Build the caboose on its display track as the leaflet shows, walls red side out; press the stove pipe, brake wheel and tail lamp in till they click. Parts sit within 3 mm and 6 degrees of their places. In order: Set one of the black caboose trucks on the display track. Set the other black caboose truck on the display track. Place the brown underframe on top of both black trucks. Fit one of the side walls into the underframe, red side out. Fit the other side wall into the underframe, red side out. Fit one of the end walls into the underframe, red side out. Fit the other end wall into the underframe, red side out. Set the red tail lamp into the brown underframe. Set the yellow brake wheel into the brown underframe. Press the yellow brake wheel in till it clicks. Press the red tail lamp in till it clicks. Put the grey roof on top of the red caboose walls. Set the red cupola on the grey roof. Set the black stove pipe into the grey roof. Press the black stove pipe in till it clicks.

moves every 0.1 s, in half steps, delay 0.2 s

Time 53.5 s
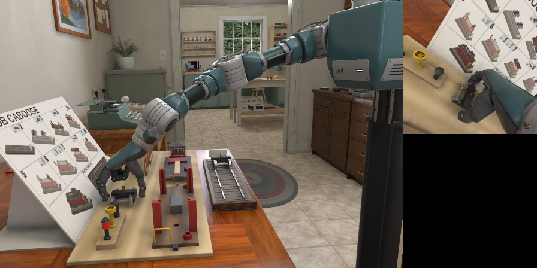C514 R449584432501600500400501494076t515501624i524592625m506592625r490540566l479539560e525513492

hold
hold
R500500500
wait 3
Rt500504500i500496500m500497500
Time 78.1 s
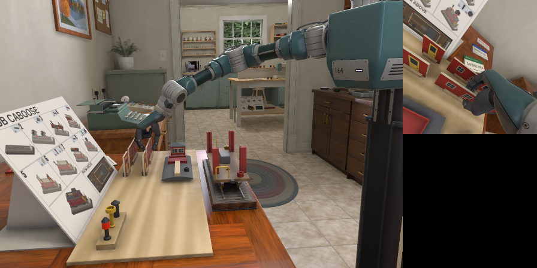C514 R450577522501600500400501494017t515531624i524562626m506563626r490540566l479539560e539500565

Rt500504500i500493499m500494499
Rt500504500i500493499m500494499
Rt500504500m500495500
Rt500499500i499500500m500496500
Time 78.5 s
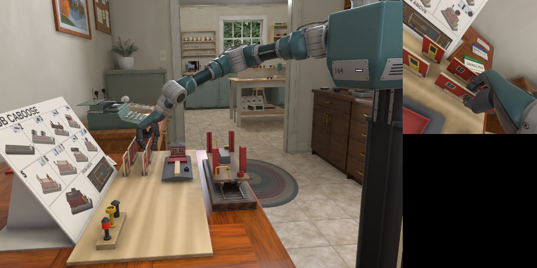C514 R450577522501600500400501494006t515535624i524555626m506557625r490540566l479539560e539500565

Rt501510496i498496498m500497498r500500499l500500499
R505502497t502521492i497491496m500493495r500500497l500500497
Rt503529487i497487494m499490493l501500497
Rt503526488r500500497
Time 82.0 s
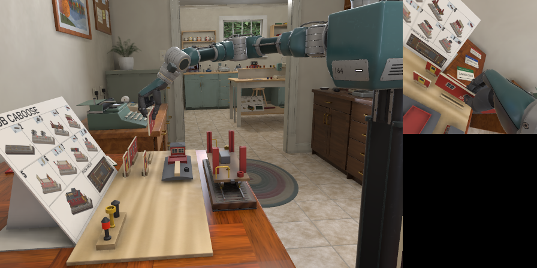C514 R456546517500600499400500494000t515538624i523553625m505553624r490543556l479538554e542489571

R596498427
R594498425e507496504
R594498425501500498500e502492501
R594498425503500500500e497490497
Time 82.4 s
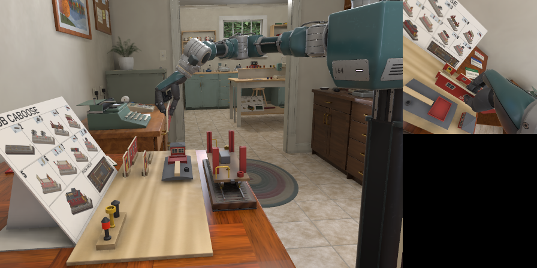C514 R472542506499600501400499494000t515538624i523553625m505553624r490543556l479538554e543489572

R596500427
R594498425
R593498427501502498500
R592498428503502500500
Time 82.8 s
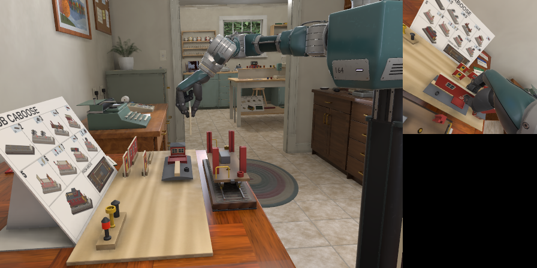C514 R493541490498600502400498494000t515538624i523553625m505553624r490543556l479538554e538488567

R591498430
R583498436e478492464
R570498444e483488467
R557498454502500501500
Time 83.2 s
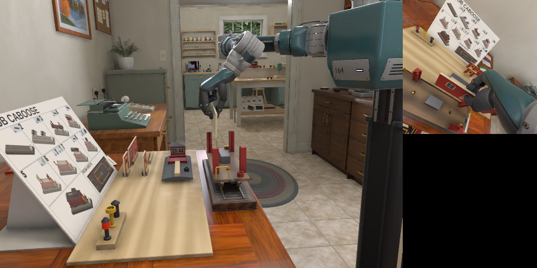C514 R511540476498600503400498495000t515538624i523553625m505553624r490543556l479538554e530488554

R547500463
R532506475
R520508486501500498500
hold
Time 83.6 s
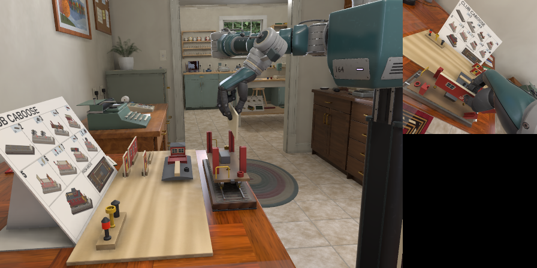C514 R523540466497600503400497495000t515538624i523553625m505553624r490543556l479538554e523488540

R505504497
hold
hold
hold
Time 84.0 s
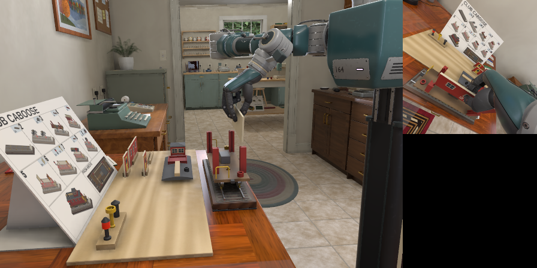C514 R525541465497600504400498495000t515538624i523553625m505553624r490543556l479538554e523489537

hold
R500502497
hold
R498502499
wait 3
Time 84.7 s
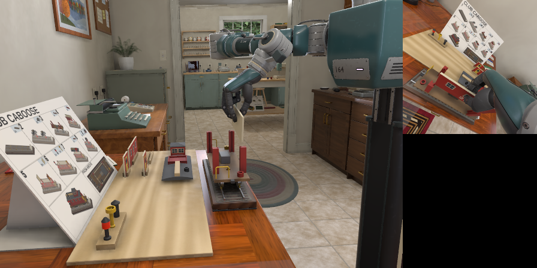C514 R525541465497600504400498495000t515538624i523553625m505553624r490543556l479538554e523489537

R500506497497498497500
R500512497495498496500
R500512500494498498500
R500510500494498498500
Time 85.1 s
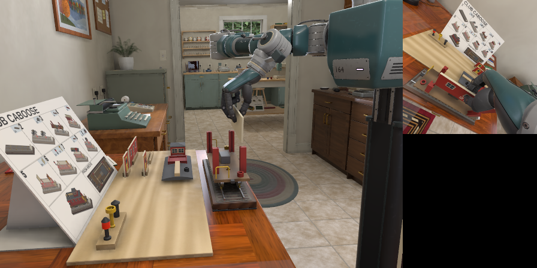C514 R525541465498600503400498494000t515538624i523553625m505553624r490543556l479538554e523489537

hold
R501504498
hold
hold
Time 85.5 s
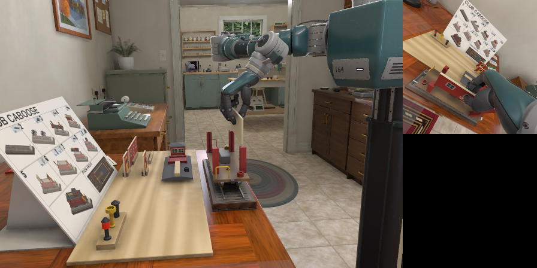C514 R524543465500600499400500493000t515538624i523553625m505553624r490543556l479538554e524490541

hold
R503506497
R504508498503498500500
R503510497
R503508497
R502508494
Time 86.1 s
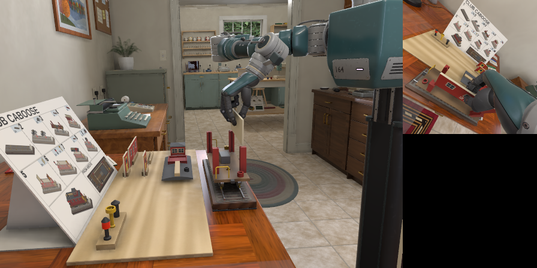C514 R525544465500600500400500492000t515538624i523553625m505553624r490543556l479538554e524491541

R502508494
R501508496
R501506498
R501506498497500500500
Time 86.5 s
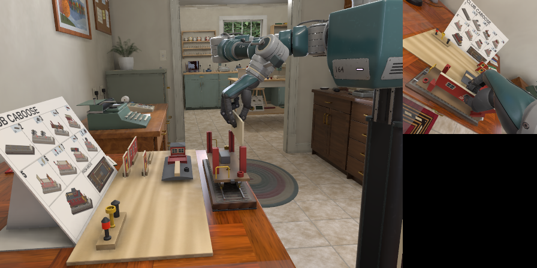C514 R525545465500600501400500492000t515538624i523553625m505553624r490543556l479538554e524492540

R503506500496500499500
R502508501496500499500
R502506501496500499500
hold
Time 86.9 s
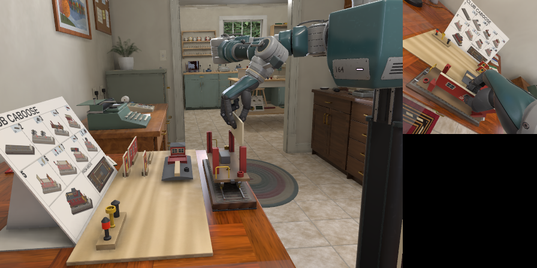C514 R525546465500600498400500492000t515538624i523553625m505553624r490543556l479538554e524492541

R503502497
hold
hold
hold
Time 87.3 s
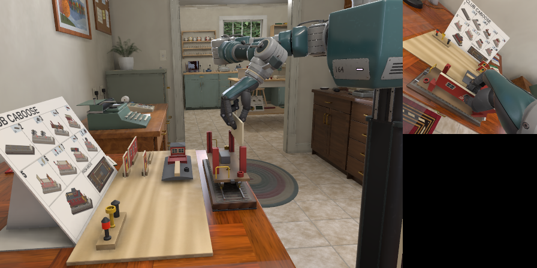C514 R525546465500600497400500492000t515538624i523553625m505553624r490543556l479538554e525493543

R501516498
R503530497499502502500
R503546497e516512540
R503552497
R501554498
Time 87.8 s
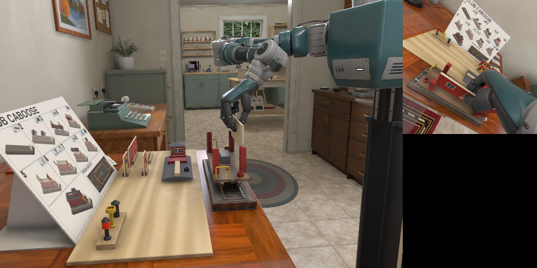C514 R525549465500600496400500493000t515538624i523553625m505553624r490543556l479538554e525495543

R501548498
R501538498
R503526497
hold
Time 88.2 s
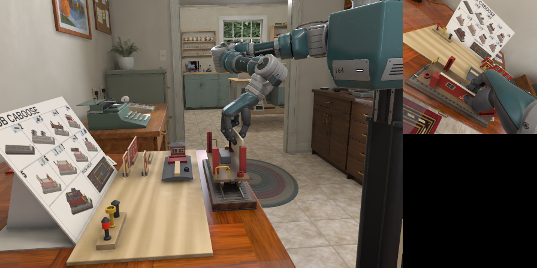C514 R525558465500600496400500493000t515538624i523553625m505553624r490543556l479538554e525500542

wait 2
Rt502520492i498489495m500491495
R501502498t501507498i499496499m500497499
Rt500499500i500501500m500501500
Rt500499500m500501500
Rt500499500i500502500m500502500
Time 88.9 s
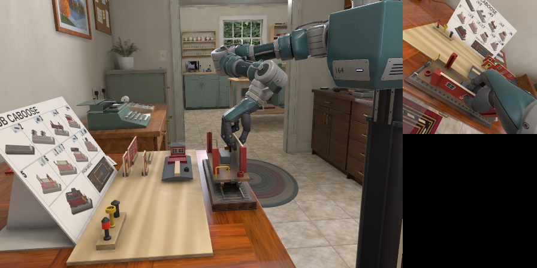C514 R525562465500600496400499493000t515538624i524553626m504553624r490543556l479538554e526502542

Rt500498500i500502500m500502500
Rt500495500i500507500m500506500r500499501l500500501
Rt500492500i500510500m501509500r500497503l500500503
Rt500494500r500498506
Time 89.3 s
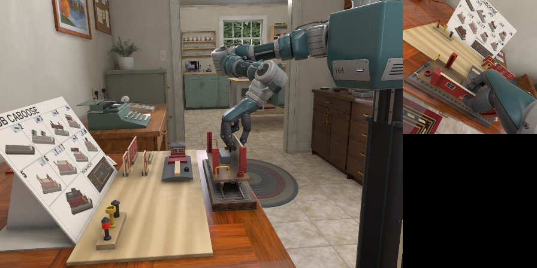C514 R525562465500600496400499493004t515536624i523555626m504555625r490543556l479538554e526502542

Rm501505501r500499504l500501503
Rr500500503l500501503
R503500497t500499500i500501499m501502500r500500502l500500502
R503486497r500500502l500500501
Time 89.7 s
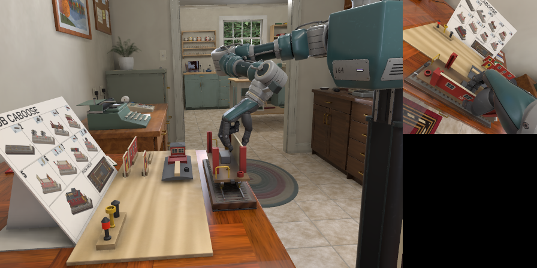C514 R525562465500600496400499493021t515529624i523565626m505564625r490540561l479538557e526502542

R501466498t500499500i500501500r500500502
R497436500r500500502e513446550
R486422507r500500502
R454444524r500500502
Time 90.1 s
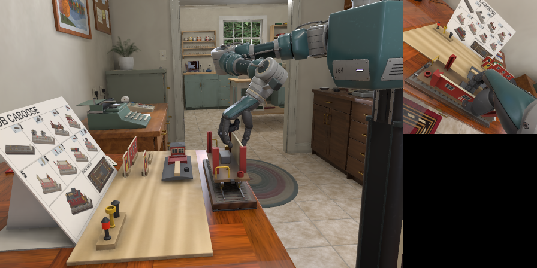C514 R525559465500600496400499493023t515528624i523566625m506566625r490540563l478539559e525501543

R422480546
R403504559
R400510562503500500500
R400514560e557488585
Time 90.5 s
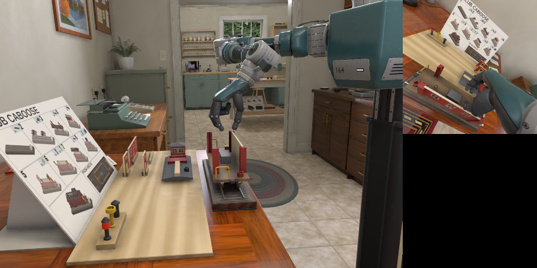C514 R516548470500600496400500493024t515528624i523566626m506566625r490540566l478539559e528493551

R401514558e553488574
R400514560e548492561
R400514560e541498550
R400514560502500501500e532500537
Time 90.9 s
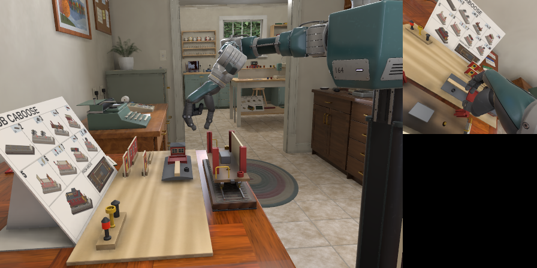C514 R496550483501600498400501493024t515528624i523566626m506566625r490540566l478539559e536491563

R400514560e524498528
R400512560
R402512561502502501500
R403512559
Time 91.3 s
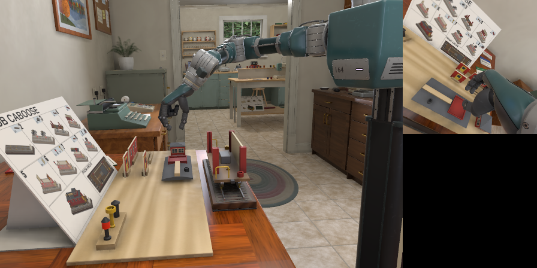C514 R476552495501600498400501493024t515528624i523566626m506566625r490540566l478539559e539491567

R403514559
R403514559503500503500
R407514555e484504479
R419520547e481510473
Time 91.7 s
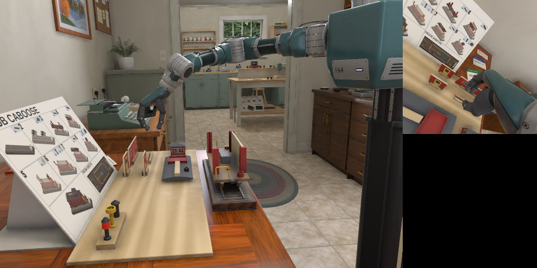C514 R455555508501600498400501493024t515528624i523566626m506566625r490540566l478539559e537492565

R434528538e485514474
R461542525
R481546510
R497540500
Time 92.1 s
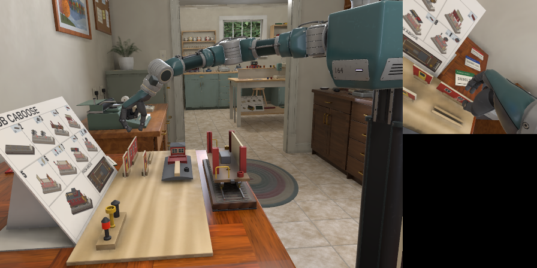C514 R438559519501600499400501493024t515528624i523566626m506566625r490540566l478539559e533494559

R503526497
R505514497
hold
hold
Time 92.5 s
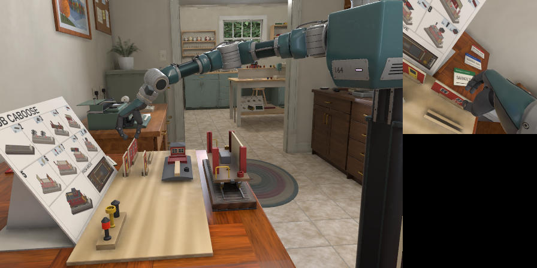C514 R435566521501600499400500493024t515528624i523566626m506566625r490540566l478539559e531497556

hold
R505500497
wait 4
R507500498
R507498498
R507498498
hold
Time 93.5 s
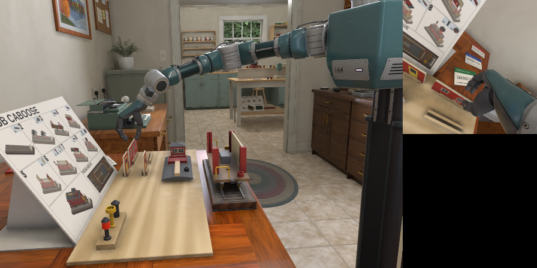C514 R435567521500600499400500493024t515528624i523566626m506566625r490540566l478539559e531497556

hold
R505504497
R507514498
R508528496
R507540498500502500500
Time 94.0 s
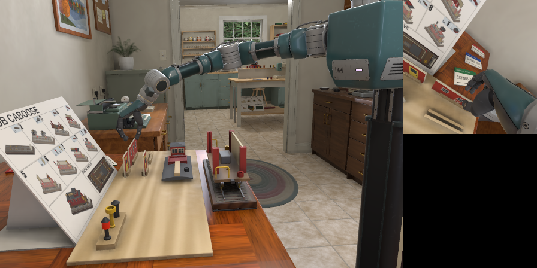C514 R435567521500600499400500493024t515528624i523566626m506566625r490540566l478539559e531497556

R507546495
R505538497
R507526498
R507510498
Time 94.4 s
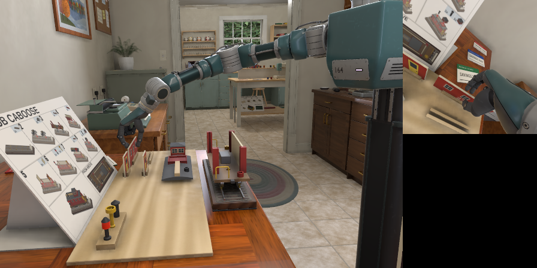C514 R435575520500600499400500494024t515528624i523566626m506566625r490540566l478539559e531501555

hold
R505500497
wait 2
Rt500505500i500494500m500495500
hold
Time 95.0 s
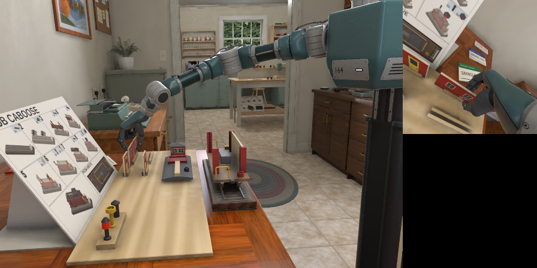C514 R435577521500600499400500494024t515528624i523566626m506566625r490540566l478539559e531502554

Ri500494500
Rt500504500i500494500m500495500
Rt500504500i500494500
Rt500504500i500494499m500495500
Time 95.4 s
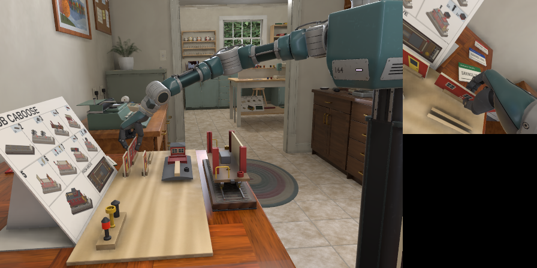C514 R435577520500600499400500494014t515532624i523560626m506561625r490540566l478539559e531502554

Rt500504500i500493499m500495500
Rt500504500i500495500m500495500
Rt500499500i500501500m500495500
Rt500506498i499497499m500498499
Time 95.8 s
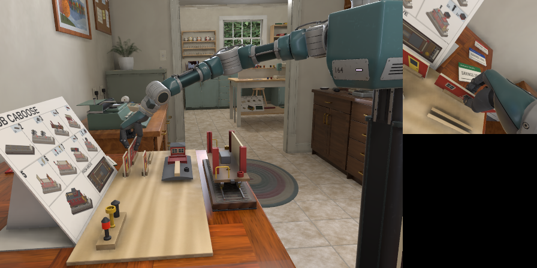C514 R435577521500600499400500494004t515536625i524553626m506555625r490540566l478539559e531502554

Rt502517493i498492496m499495496r500500498l501501498
Rt503527488i497487494m499491493r500500497
Rt503527488i496486494m499489494l501501497
Ri496486494m499489494r500500497
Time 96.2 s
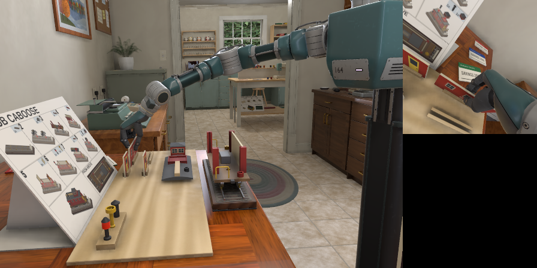C514 R435577521500600499400500494000t515538624i524553625m506553625r490540565l479539558e531502554

Rr500500497l500500498
Ri498485493r500500497l500500498
Rr500500497l500500498
Rl502498499
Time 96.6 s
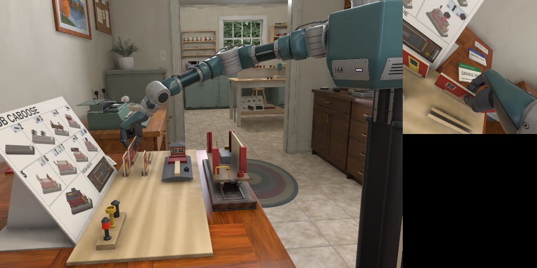C514 R435577520500600499400500494000t515539624i523553626m506553624r490540561l479540555e531502554

Ri495489495
hold
hold
hold
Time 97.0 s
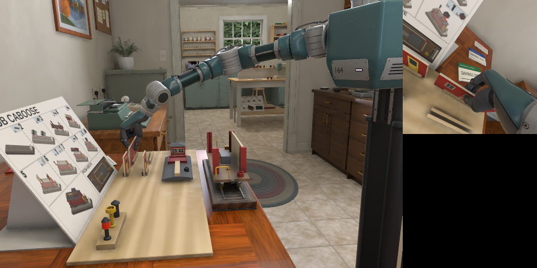C514 R435577521500600499400500494000t516538624i526552625m506553624r491540559l480538554e531502554

hold
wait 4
R505484497
R505464497
R504432498e506468521
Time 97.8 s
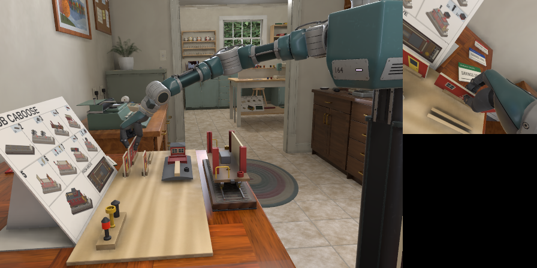C514 R435577521500600499400500494000t516538624i525553625m506553624r491540559l480538554e531502554

R507408498e506458524
R507390495500496500500e514452527
R513388490500488500500
R531402476500466500500
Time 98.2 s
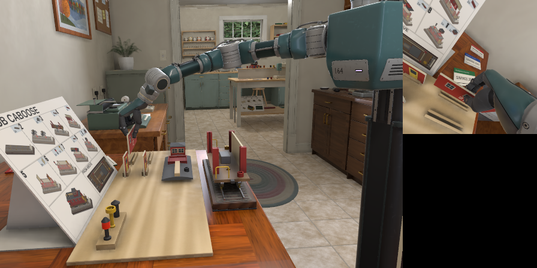C514 R435562520500600499400500494000t515538624i525553625m506553624r491540559l480538554e532496557

R551424462501444498500
R563456454501428498500
R567482449498422499500
R565498448498420499500
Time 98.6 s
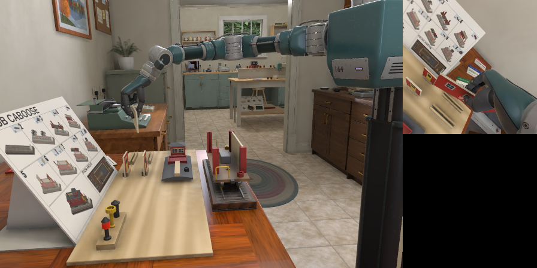C514 R442544516500600500406500467000t515539624i525553625m506553624r491540559l480538554e535489562

R565500448498420499500
R566500446500420500500
R568500447500420500500e497508497
R569500446498420499500
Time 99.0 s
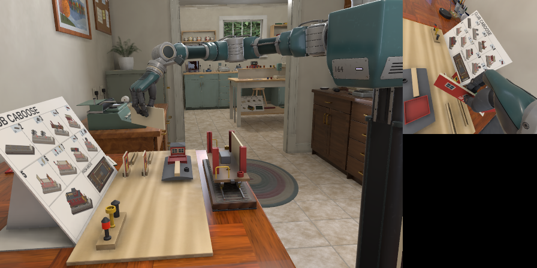C514 R454542506500600499437500422000t515539624i525553625m506553624r491540559l480538554e538491565

R566496446498422499500
R566498446498420499500
R565500448498420499500
R567500449498420499500
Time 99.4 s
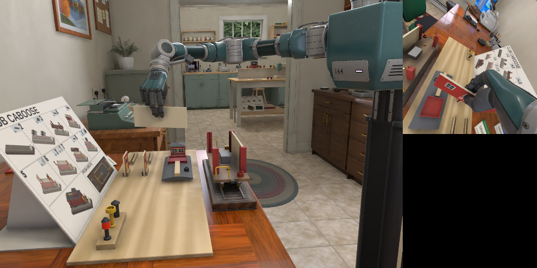C514 R467541496500600499487499401000t515539624i525553625m506553624r491540559l480538554e536493563

R568498447498420499500e480506465
R568500447498420499500e478502461
R566500446498422499500e478502458
R565500448498422499500e478502455
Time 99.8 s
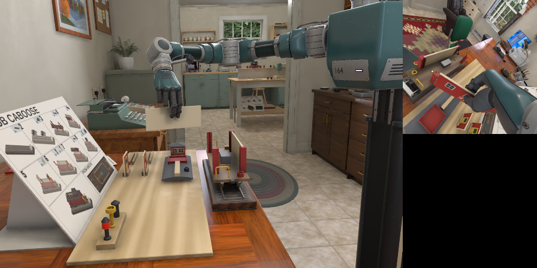C514 R480540486500600497541497409000t515539624i525553625m506553624r491540559l480538554e531495555

R565498448499422502500e481498458
R565498450499422502500e481498455
R565498450498424499500e483500455
R559496455498430499500e485500456
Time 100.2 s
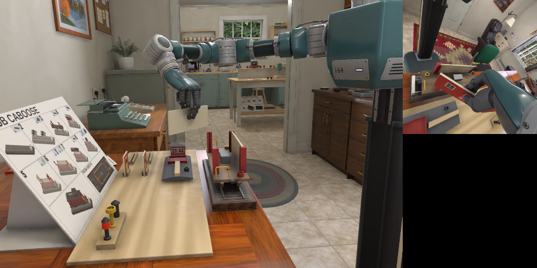C514 R493540475501600496583497444000t515539624i525553625m506553624r491540559l480538554e525495544

R552498460500438500500e490498465
R543500468500448500500e495498478
R533500473500460500500e498494487
R524504481500474500500e500492500
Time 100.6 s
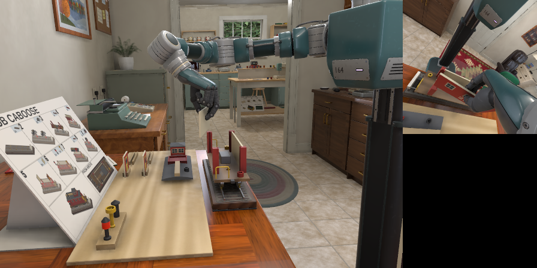C514 R504539467503600496599497488000t515539624i525553625m506553624r491540559l480538554e522496532

R515506489500484500500e501488508
R508506494500492500500
hold
hold
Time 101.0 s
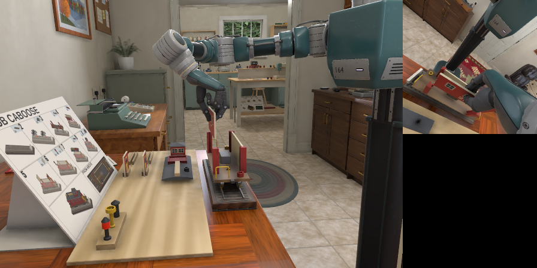C514 R508540464504600496600497505000t515539624i525553625m506553624r491540559l480538554e520495526

R501502498
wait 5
R500502500
hold
hold
hold
